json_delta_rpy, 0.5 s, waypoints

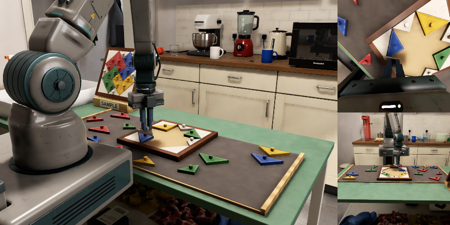R 478 36 80, 1 0 -100, 83 -56 0, 11. Base. Camera -332 -496 423, 84 46 -29, 48 -88 0

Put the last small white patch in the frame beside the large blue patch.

{"arm": {"position": {"x": -14.3, "y": -29.5, "z": -13.9}, "rotation": {"roll": -0.2, "pitch": 0.4, "yaw": 0.1}, "grip": 0.00}}
